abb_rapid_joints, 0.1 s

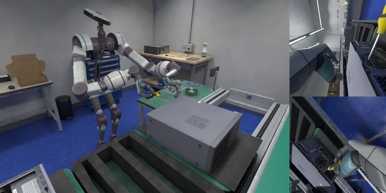R joints 69 28 -62 112 7 -89 -132, 784 -34 1015, 99 13 -4, -1 -26 -97, 14, tips 21 40 153, 34 73 154, 8 76 154. L joints 79 13 -37 64 -96 40 81, 1013 -58 1108, 83 -30 -48, 15 93 -32, 24, tips 21 -27 153, 22 -89 155, 9 -54 93. Torso joints 496. Base. Camera 1546 -870 1496, -64 64 -41, 71 71 -1
T_ROB_R: MoveAbsJ [69.0,27.6,-62.3,112.3,7.4,-88.6,-131.7], vmax, fine, tool0;
T_ROB_R: g_MoveTo 14.4;
T_ROB_R: Set_thumb [21.2,39.9,152.7];
T_ROB_R: Set_index [34.2,73.2,153.9];
T_ROB_R: Set_middle [8.3,76.0,153.9];
T_ROB_L: MoveAbsJ [79.0,12.8,-37.2,64.3,-95.7,39.8,81.2], vmax, fine, tool0;
T_ROB_L: g_MoveTo 23.9;
T_ROB_L: Set_thumb [21.3,-27.3,153.3];
T_ROB_L: Set_index [22.0,-88.8,154.7];
T_ROB_L: Set_middle [8.7,-54.4,92.9];
Set_torso [495.6];
Set_base [0.0,0.0,0.0];

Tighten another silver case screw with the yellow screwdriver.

T_ROB_R: MoveAbsJ [70.7,26.0,-64.5,110.8,6.2,-92.6,-133.5], vmax, fine, tool0;
T_ROB_R: g_MoveTo 0.6;
T_ROB_R: Set_thumb [22.8,60.8,145.8];
T_ROB_R: Set_index [32.2,63.6,150.4];
T_ROB_R: Set_middle [7.7,65.3,149.2];
T_ROB_L: MoveAbsJ [79.1,12.8,-37.3,64.6,-96.0,39.8,81.6], vmax, fine, tool0;
T_ROB_L: g_MoveTo 23.7;
T_ROB_L: Set_thumb [21.5,-27.6,153.4];
T_ROB_L: Set_index [21.8,-88.7,154.7];
T_ROB_L: Set_middle [8.6,-54.0,92.7];
Set_base [-0.2,0.1,0.0];
